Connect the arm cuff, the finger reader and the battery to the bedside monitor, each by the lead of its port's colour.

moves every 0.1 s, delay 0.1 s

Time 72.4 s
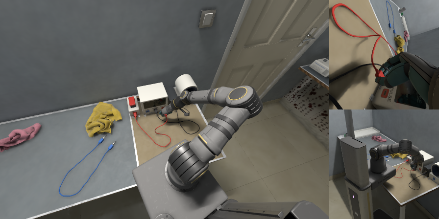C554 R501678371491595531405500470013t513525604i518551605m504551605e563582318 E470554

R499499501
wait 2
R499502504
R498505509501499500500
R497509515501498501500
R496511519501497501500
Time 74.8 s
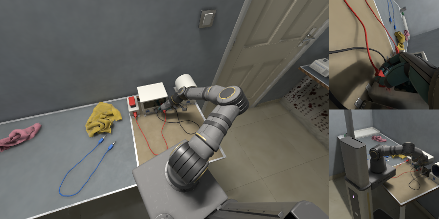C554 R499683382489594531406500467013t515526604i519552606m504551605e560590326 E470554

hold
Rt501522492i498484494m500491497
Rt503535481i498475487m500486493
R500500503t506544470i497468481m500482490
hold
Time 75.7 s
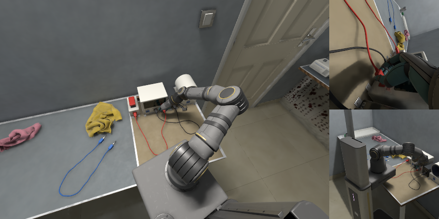C554 R499682383489594531406500467011t516528604i518551605m505551605e560590326 E470554

R501500510
R501501509
Rt503542471m499481490
hold
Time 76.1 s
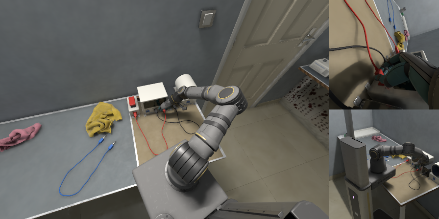C554 R499682384488594531406499466010t517529603i519552606m505551605e559591328 E470554

hold
R502500510
R502500511
R503501513t504542470m501482491
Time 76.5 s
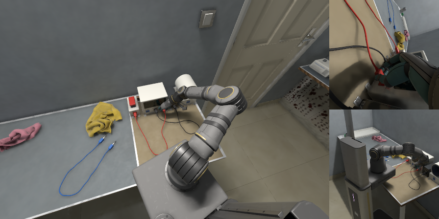C554 R499682384488595530406499466010t517529603i519552606m503551605e559591328 E470554

R503501514
R503501515
R503501515
hold
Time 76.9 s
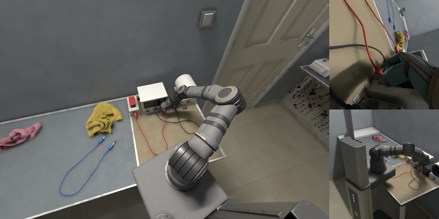C554 R499682385488595530406499466010t518529603i519553606m507552606e559591329 E470554

hold
hold
R503502507t501537476i497470483m497483491
R501501504t500532482i497474487m497485493
R500501502t499526487i497478490m497487494
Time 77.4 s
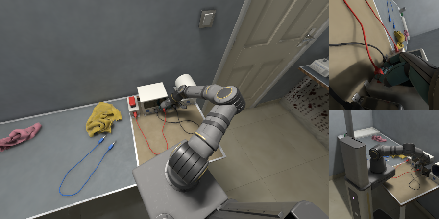C554 R499682386488595530406499466011t518529603i519553606m507553606e559592329 E470554

R499501500t499523490i498480492m498488496
R499501499t499521491i497482493m499490496
R500501498t498516494i496486495m499493497
Rt500506498i500496499m500498499
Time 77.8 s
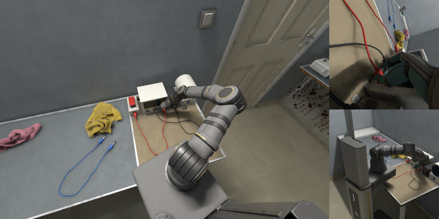C554 R498682385489594531406500467012t517528604i520552606m505552606e559591327 E470554

R500500501t501501500i502501500m501501500
Rt501500500i502502500m501502500
Rt501499500i502502500m501502500
Rt501499499i502502500m500503500
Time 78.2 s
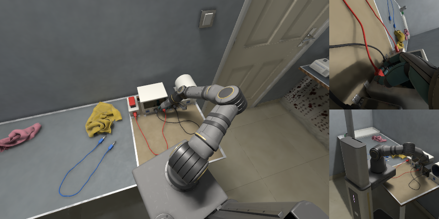C554 R498682384489594532406500467016t517526604i521554606m505554606e559590327 E470554

Rt500495500i501505500m500506500
Rt498492500i498506500m499506500
Rt497494500i497504499m499504499
Rt496497500i496501499
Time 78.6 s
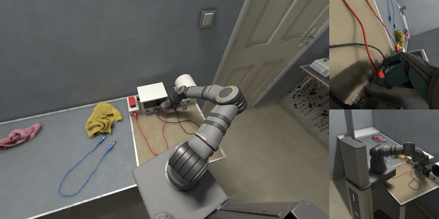C554 R498682384489594531406500467026t516521604i521560606m505560606e559591327 E470554

hold
Rm499500500
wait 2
R500497499
R500493498
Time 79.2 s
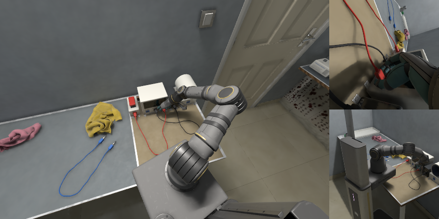C554 R498682384489594531406500467028t513519604i518560605m503560605e559590327 E470554

R500486496e498486495
R499480492500501500500e498480492
R492477486500503500500e499475488
R483478478500506500500
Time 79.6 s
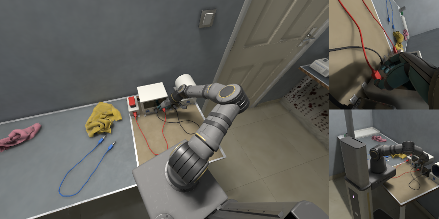C554 R498678383489594532406500467028t513519604i518560605m503560605e559586325 E470554

R470485471500509500500
R459492465499512500500
R450498461499515500500
R445501459499516500500
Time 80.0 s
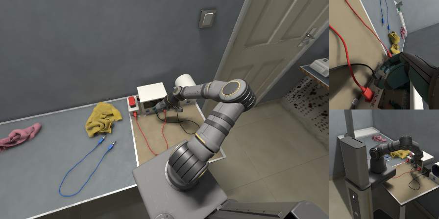C554 R490672374492594533403500477028t513519604i518560605m503560605e557577322 E470554

R442502459500517500500
R441502461500517500500
R440501464500517500500
R440500465500516500500e439489513
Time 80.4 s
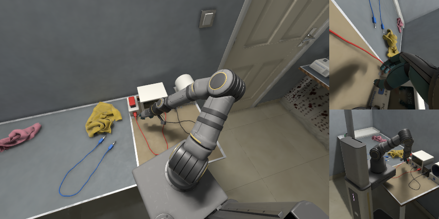C554 R470673360499594533400500497028t513519604i518560605m503560605e544570325 E470554

R441500463500516501500
R443501460500516501500
R447502456500516500500
R449503454500516500500e437509502
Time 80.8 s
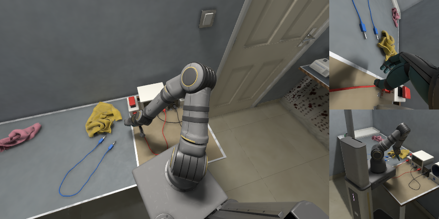C554 R449673347505595532401500517028t513519604i518560605m503560605e522567329 E470554

R449504453500517500500e438517501
R449506454500517500500e439524499
R452506458500515500500e442526495
R457506464500513500500e449525492
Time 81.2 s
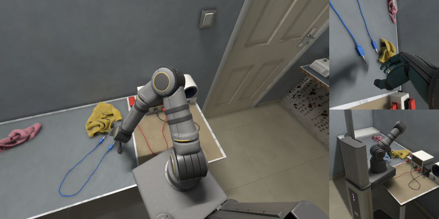C554 R431675331512595530407500537028t513519604i518560605m503560605e500571330 E470554

R468505474500510500500
R479504483500507500500
R489502492
hold
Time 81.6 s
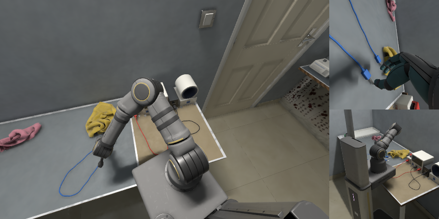C554 R419677320517594528413501549028t513519604i518560605m503560605e485579327 E470554

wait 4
R501499501
hold
hold
R502505500
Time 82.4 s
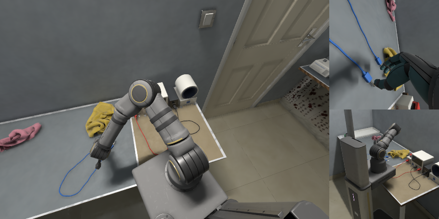C554 R418677319517595528413500550028t513519604i518560605m503560605e484579326 E470554

R502511500
R502519500500499500500
R501524501
R502525501
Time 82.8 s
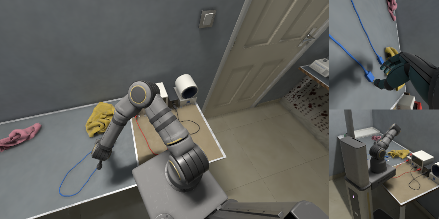C554 R418680319517595528413500550028t513519604i518560605m503560605e482581327 E470554

R501521500t500502500i500498500m500497500e494518504
R501515500t500504500i500496500m500495500
R501510501
R501505501t500503500i500496500m500495500
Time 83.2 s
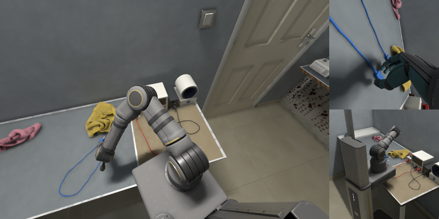C554 R418688319516594528413500549025t513520604i518558605m503558605e480587328 E470554

Rt500503500i500496500m500495500
Ri500496500m500495500
Rt499503500i500496500m500495500
Rt499498500i500495500m500499500
